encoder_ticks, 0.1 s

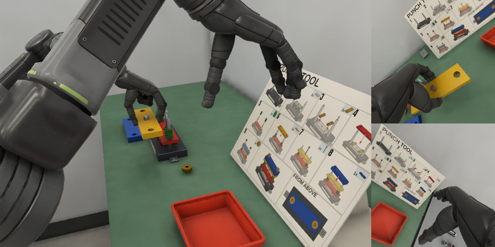R joints 130 31 -74 57 -101 98 -155, 614 -249 328, 0 0 -100, 100 0 0, 96, tips 15 -12 123, 21 106 124, 4 106 125, -13 107 122, -28 104 102. L joints 136 43 -102 111 85 -78 68, 509 151 151, 0 0 -100, -100 0 0, 43, tips 15 -18 124, 24 -76 125, 7 -76 125, -10 -42 56, -22 -41 51. Torso joints 183. Base. Camera 423 -657 483, 21 89 -40, 96 -26 -7
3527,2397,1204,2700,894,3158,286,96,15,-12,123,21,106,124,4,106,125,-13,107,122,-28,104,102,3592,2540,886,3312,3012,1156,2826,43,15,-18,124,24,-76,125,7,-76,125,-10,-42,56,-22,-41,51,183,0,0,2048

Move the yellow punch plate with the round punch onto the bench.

3528,2397,1204,2700,894,3158,286,96,15,-12,123,21,106,124,4,106,125,-13,107,122,-28,104,102,3566,2496,873,3373,2969,1167,2939,28,20,-65,105,21,-51,118,5,-51,116,-10,-42,57,-21,-41,52,182,0,0,2048
